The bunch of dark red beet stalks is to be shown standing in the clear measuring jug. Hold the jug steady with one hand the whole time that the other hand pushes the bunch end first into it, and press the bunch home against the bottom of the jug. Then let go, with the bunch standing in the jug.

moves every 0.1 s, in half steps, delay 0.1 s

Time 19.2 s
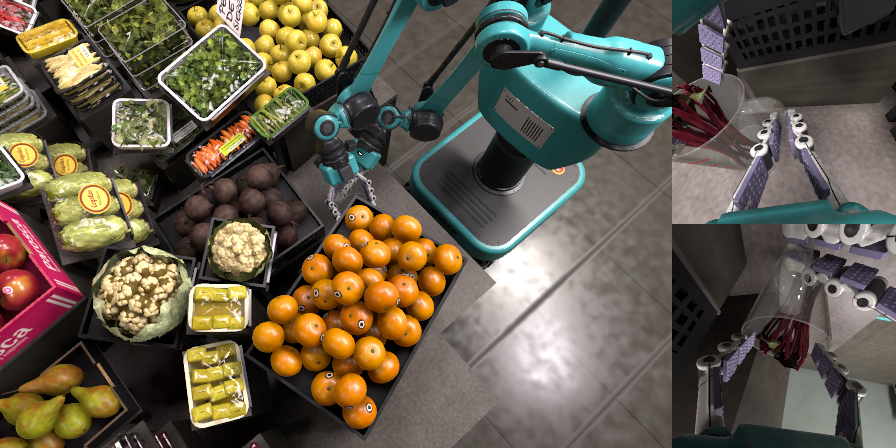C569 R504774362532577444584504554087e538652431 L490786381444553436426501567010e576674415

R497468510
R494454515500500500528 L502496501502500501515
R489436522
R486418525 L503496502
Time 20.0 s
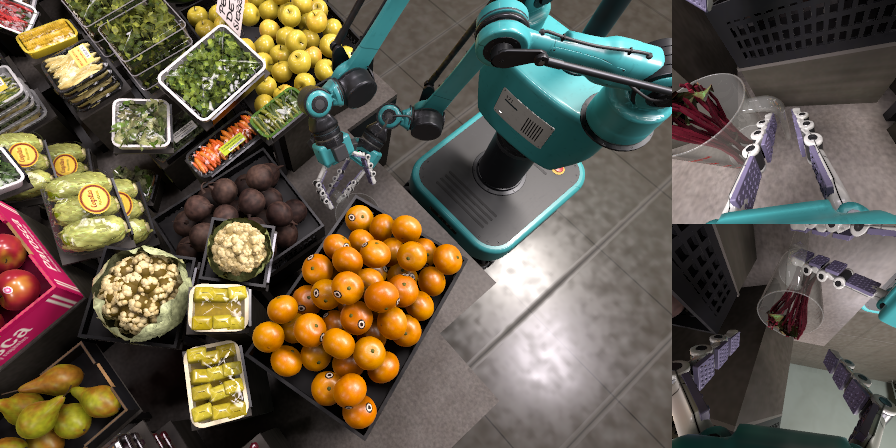C569 R500751369532577445584504554116e546636440 L492785384443553437426500567025e577672416

R489396522 L544452548
R494416515 L546444549500498500540
R496448509 L541426545500498500540
R499472504 L536410539500500500540
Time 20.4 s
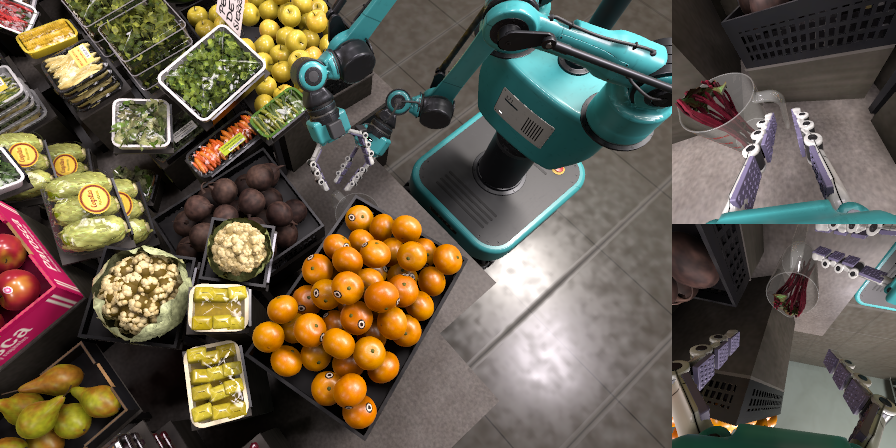C569 R498736372532577445584504554116e551628445 L499776391444553437425500566026e580663422

L531394535499500502540
L529390529499500502540
L523400522499500502540
L517420518500500500540
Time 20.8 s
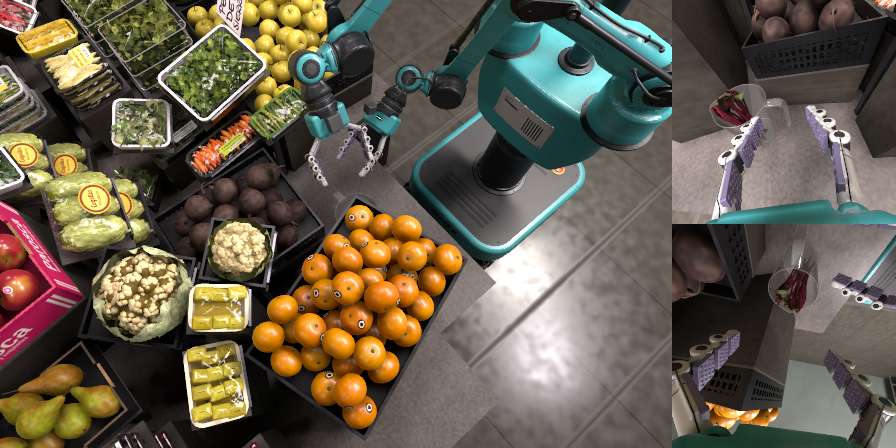C569 R498735372532576444584504554116e552627445 L503759397444553437425500567082e588647424

L512450511500500500534
L506474505
hold
hold
